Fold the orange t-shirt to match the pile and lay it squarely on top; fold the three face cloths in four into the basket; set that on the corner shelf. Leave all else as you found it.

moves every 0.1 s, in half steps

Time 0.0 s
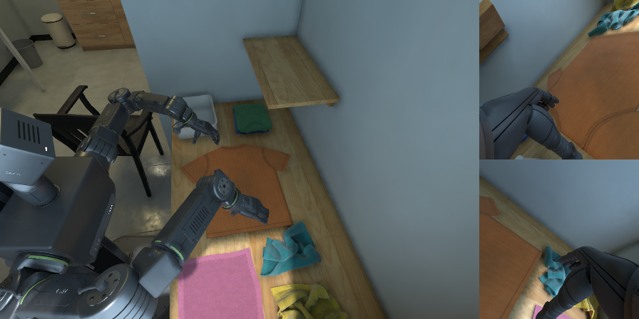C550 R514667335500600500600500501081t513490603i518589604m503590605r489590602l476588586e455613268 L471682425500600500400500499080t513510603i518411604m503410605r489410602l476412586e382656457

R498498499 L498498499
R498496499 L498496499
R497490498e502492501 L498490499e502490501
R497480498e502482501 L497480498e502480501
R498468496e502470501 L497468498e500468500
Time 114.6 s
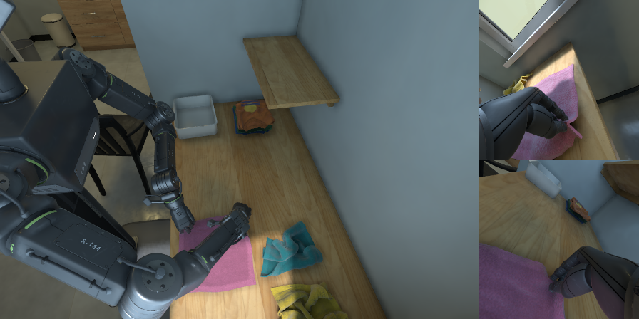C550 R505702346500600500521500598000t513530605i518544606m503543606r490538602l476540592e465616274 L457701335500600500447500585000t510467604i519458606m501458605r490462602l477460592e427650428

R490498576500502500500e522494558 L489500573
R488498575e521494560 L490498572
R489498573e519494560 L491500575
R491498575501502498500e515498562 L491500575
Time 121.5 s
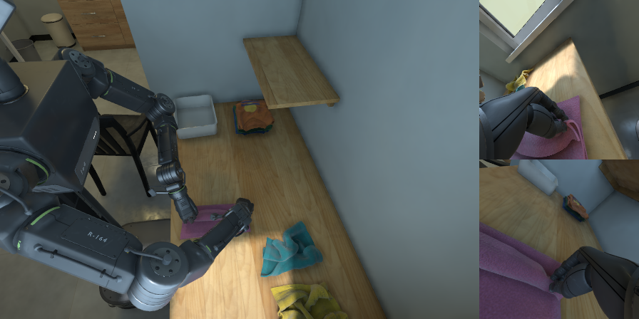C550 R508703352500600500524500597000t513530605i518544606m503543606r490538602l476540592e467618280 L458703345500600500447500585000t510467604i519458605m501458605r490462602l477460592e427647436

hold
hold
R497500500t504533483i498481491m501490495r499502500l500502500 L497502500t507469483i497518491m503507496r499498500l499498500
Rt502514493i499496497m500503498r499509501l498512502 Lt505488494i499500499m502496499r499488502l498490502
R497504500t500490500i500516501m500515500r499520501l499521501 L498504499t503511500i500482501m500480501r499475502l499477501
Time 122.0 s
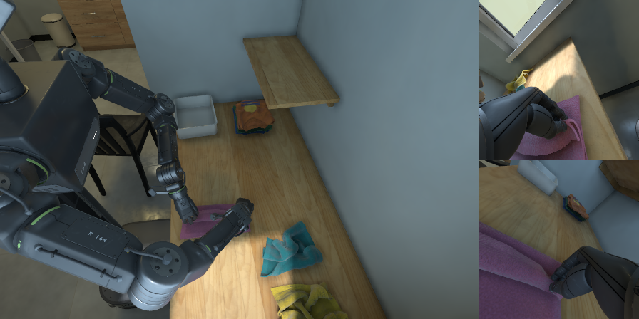C550 R507703352500600500524500597002t512531605i517546606m503545606r489544603l475547593e467618280 L458703345500600500447500585000t510466604i518455606m503454605r489455604l475453593e427647436

R498504499t500482500i500521499m501524501r499524500l500521500 L498506499t503520501i500478500m500479500r500477500l501477500
R498506499t500479500i500521499m501519499r501518499 L498506496t502524501i499481499m500482499r501485498
R498506499t500488500i500510499m501510499r501510499l501508499 L498506496t500514500m501492499r501493498l501492498
R497506498t500496500m500502499l501505499 L499506494t500504500l501497499
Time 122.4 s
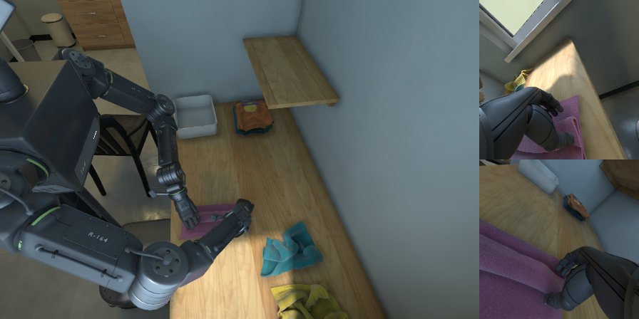C550 R508705352500600500524500597042t512512605i518566605m504566605r489565602l476565592e466619280 L458705344500600500447500585041t513488604i518434605m504434605r489435602l476433592e427647436

R497504498i500499500 L497506493i500499500
R497502493t500501500 L498504489t500499500
R501500488 L499502484
R501500481e497500493 L501500481
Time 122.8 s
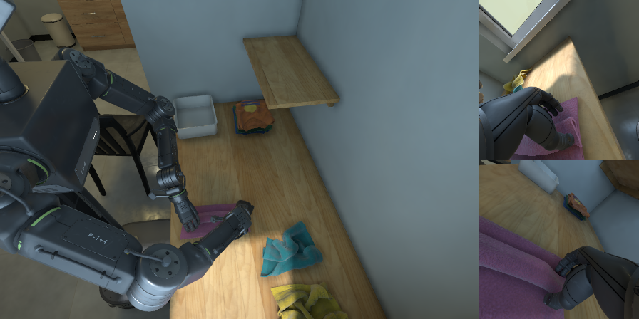C550 R508705351500600500524500597041t512512605i518566605m503566605r490566602l476567592e466620280 L458705343500600500447500585040t513487605i518434605m504434605r489434602l477432592e427648434

R503500475 L502500477
R504500471 L501498474
R504498471 L501498471
R505498469 L501498468
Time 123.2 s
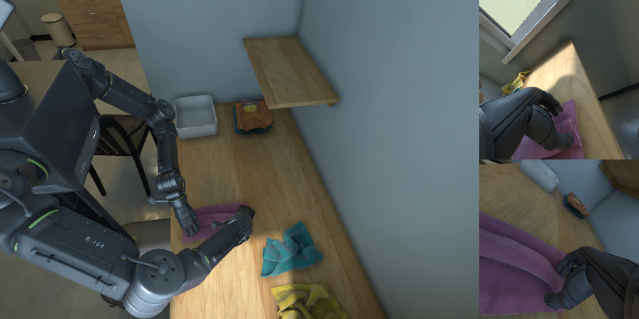C550 R509705345500600500524500597041t512513605i518566605m503566605r490566602l476567592e465620277 L459705338500600501447500585040t513487605i518434605m504434605r489434602l477432592e428649430

R506498465 L502498467
R505496462 L503498465
R505496462 L501496464
R506494465 L502496467
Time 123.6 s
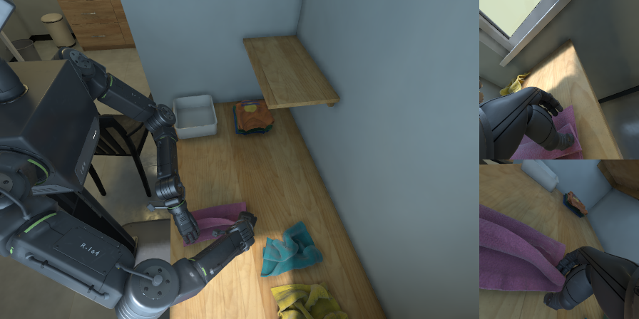C550 R510705339500600500524500597041t512513605i518566605m503566605r490566602l476567592e463620273 L459705331500600501447500585040t513487605i518434605m504434605r489434602l477432592e429650424

R505492469 L501492471
R503486475 L500486476
R501478481 L501476481
R500468486 L499468484
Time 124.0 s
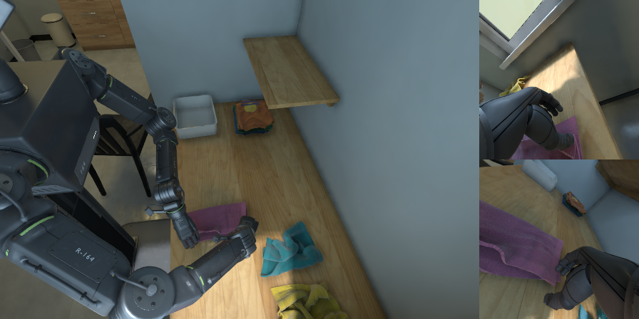C550 R511703334500600500525500597041t512513605i518566605m503566605r490566602l476567592e461619269 L460703327500600501447500585040t513487605i518434605m504434605r489434602l477432592e430650420

R501462488e504472483 L498462489
R499462492 L499462492
R497464493 L499466494
R497470498 L500472497e514488500
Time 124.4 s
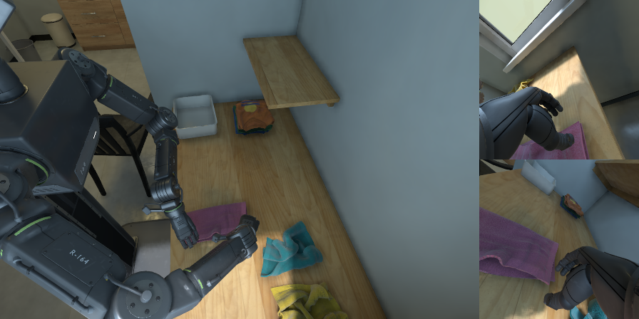C550 R511697332500600500524500597041t512513605i518566605m503566605r490566602l476567592e462615266 L460697325500600501447500585040t513487605i518434605m504434605r489434602l477432592e432649419

R498476499 L498478499
R499486502 L497486500
R499492502 L497492500
hold
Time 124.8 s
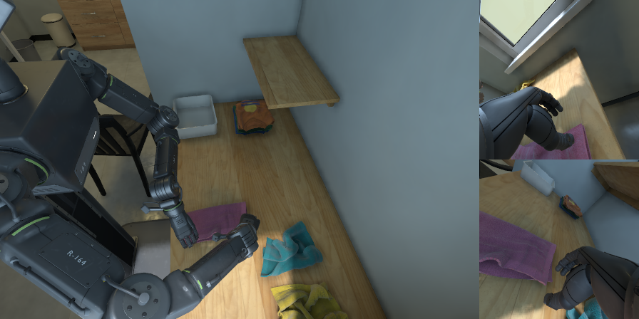C550 R511694332500600500524500597041t512513605i518566605m503566605r490566602l476567592e462613265 L460694325500600500447500585040t513487605i518434605m504434605r489434602l477432592e433648419

hold
hold
B501500500
B508500500
B519500500
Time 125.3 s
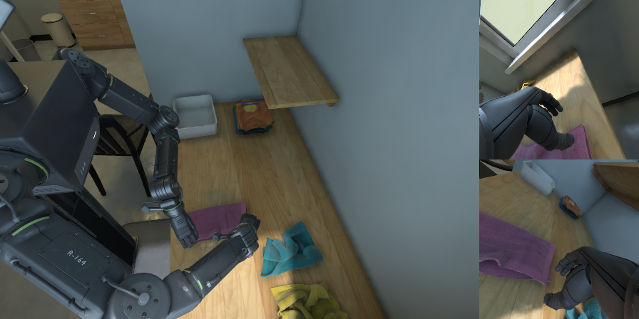C550 R512694332500600500524500597041t512513605i518566605m503566605r490566602l476567592e463613265 L460694325500600501447500585040t513487605i518434605m504434605r489434602l477432592e435648419

B528500500
B528500500
B518500500
hold
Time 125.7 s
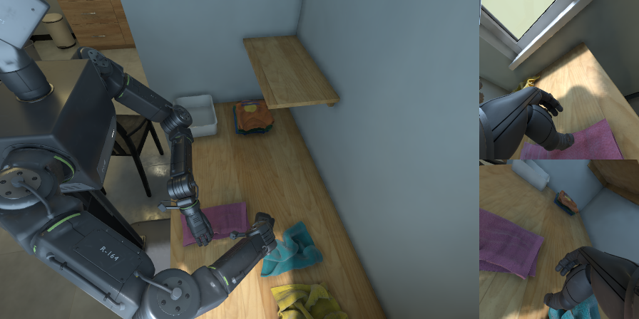C550 R525695334499600500525500597041t512513605i518566605m503566605r490566602l476567592e473613267 L473695327499600500447499585040t513487605i518434605m504434605r489434602l477432592e445647420

L483494500
hold
hold
hold
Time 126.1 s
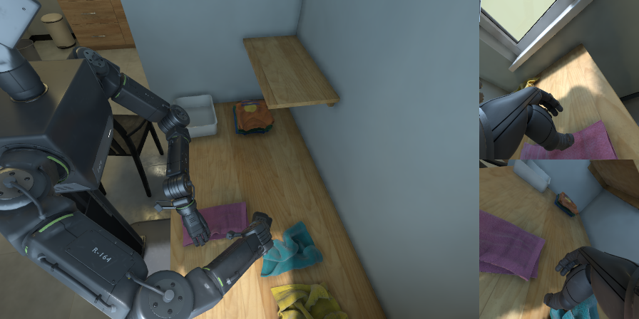C550 R521694333501600500524500597041t512513605i518566605m503566605r490566602l476567592e473613266 L470694326501600501447500585040t513487605i518434605m504434605r489434602l477432592e445648420

hold
hold
hold
hold
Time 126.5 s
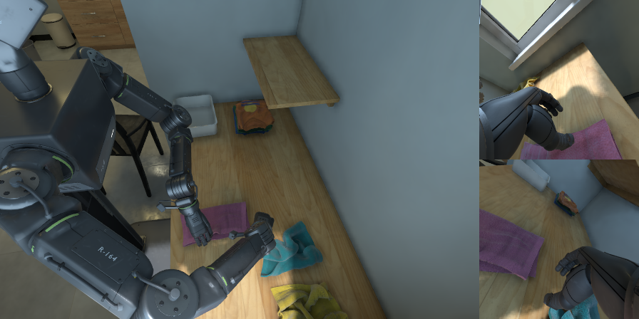C550 R523694334500600500524500597041t512513605i518566605m503566605r490566602l476567592e473613266 L471694327500600500447500585040t513487605i518434605m504434605r489434602l477432592e445648420

hold
hold
hold
R499498502t500503500i500497500m500497500r500497500l501497500 L499498504500496500500
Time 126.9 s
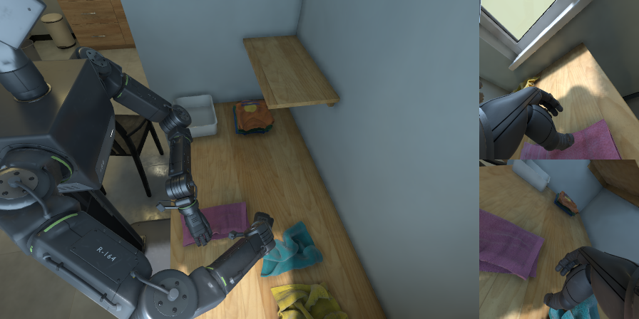C550 R523694334500600500524500597041t512513605i518566605m503566605r490566602l476567592e473613266 L471694327500600500447500585040t513487605i518434605m504434605r489434602l477432592e445648420

R500498500t500505500i500498500m500498500 L500498507500490500500
R501498498500498500500t501513498i500494499m500497499 L499498512500484500500
R504498498t500503500i500498500 L501500516500480500500
R504498498500498500500t500498500i500500501m500499500 L505500521500474500500
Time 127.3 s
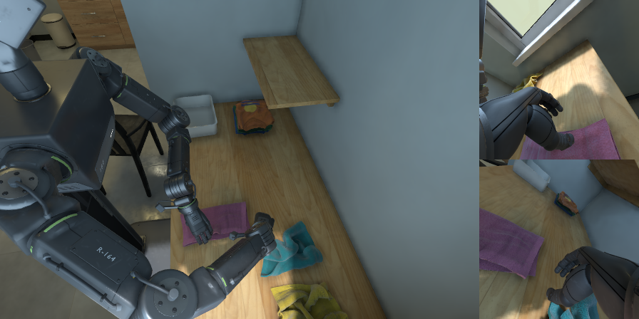C550 R523694333500600500524500597028t513521604i518561605m503563605r490564602l477565592e473613267 L471694328500600500440500580040t513487605i518434605m504434605r489434602l477432592e443649421

R505498496500498500500i500502501 L508500523500468500500
R508498496500496500500i500501500 L509500526500462500500
R509498494 L509500526500460497500
R509498494498496499500 L510500527500458497500
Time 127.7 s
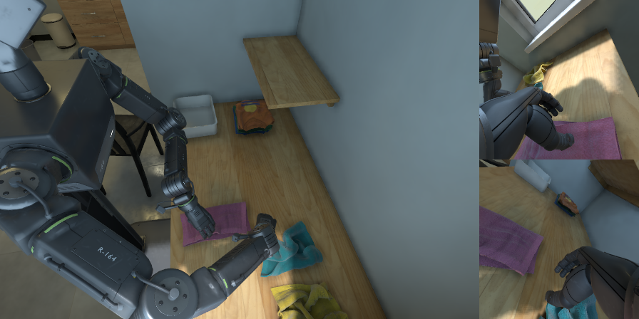C550 R525694332500600500522500598034t513517604i518563605m503563605r490563602l477564592e473614267 L473694332500600500425500566040t513487605i518434605m504434605r489434602l477432592e439652421

R509498494 L510500527500458500500
R511496495500496500500 L510500527500458500500
R511498495500496500500 L511502525500458500500
R509498494500496500500 L511502525501458498500e484512488
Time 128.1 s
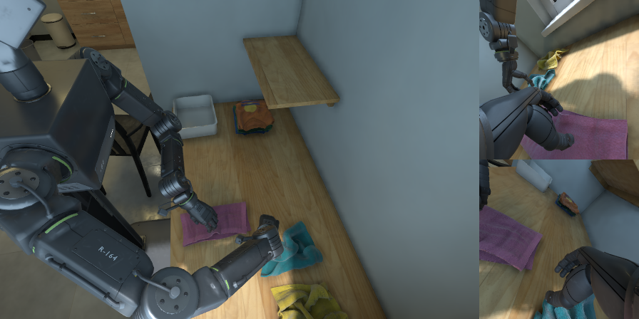C550 R527694331500600500520500598034t513516604i518563605m503563605r490563602l477564592e473615268 L476695337500600500411500545040t513487605i518434605m504434605r489434602l477432592e434655421

R509498494 L514502522501458498500e478516482
R509498494500496500500 L515500520500458497500e428540453
R509498494 L514502522498458499500e376556419
R509498494500496500500 L513506527500456500500e370550407
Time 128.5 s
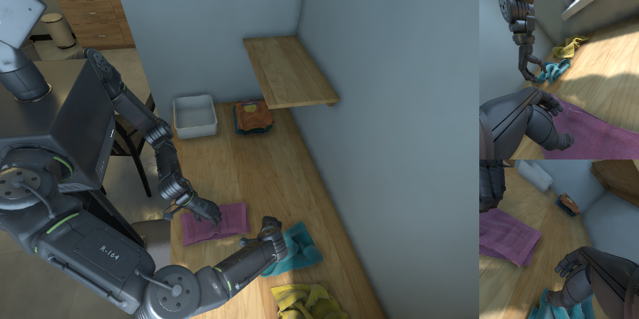C550 R529694330500600500518500598034t513516604i518563605m503563605r490563602l477564592e474616269 L479695340500600499402501521040t513487605i518434605m504434605r489434602l477432592e423661414

R509496494 L511512530503456500500e397530414
R511498495498496499500 L512522528503460500500e441512438
R511498495 L513530524503462500500e472502460
R510498497 L512536518501468498500e498498479
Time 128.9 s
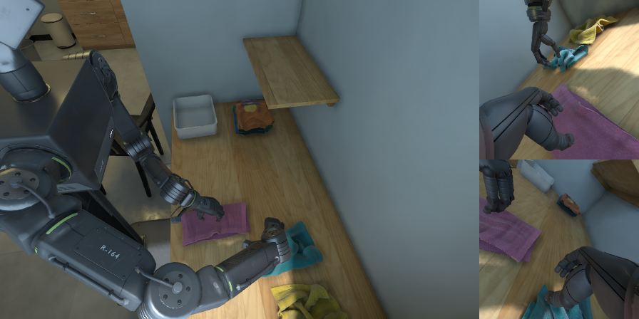C550 R531694328500600500516500599034t513516604i518563605m503563605r490563602l477564592e474616271 L481698344500600500400500496040t513487605i518434605m504434605r489434602l477432592e409665402

R507498497500498500500 L511536515501472498500e510498490
L507530510501478498500e512498494
R501498498 L506522509500484500500e511498495
Le507498497
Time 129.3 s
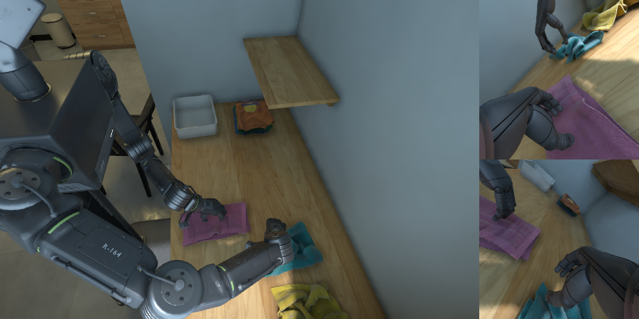C550 R532694328500600500515500599034t513516604i518563605m503563605r490563602l477564592e474617272 L483704346500600500402500481040t513487605i518434605m504434605r489434602l477432592e411664401

L500504503
hold
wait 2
L499502502
L499506502e513498507
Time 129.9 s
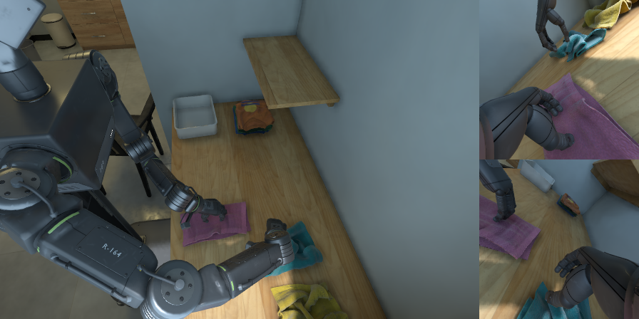C550 R533694328500600500515500599034t513516604i518563605m503563605r490563602l477564592e474617272 L483705347500600500402500480040t513487605i518434605m504434605r489434602l477432592e411664400

L499510502e516498512
L499514502e518498513
L500516500e513498507
L500516500e509498501
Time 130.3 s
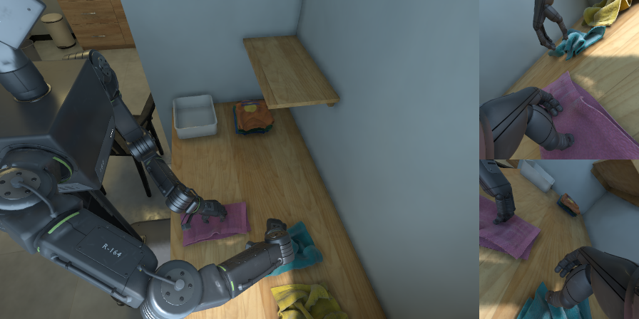C550 R533694328500600500515500599034t513516604i518563605m503563605r490563602l477564592e474617272 L484707347500600500402500480040t513487605i518434605m504434605r489434602l477432592e413664402

L497512500
L497512500
hold
Lm499500501
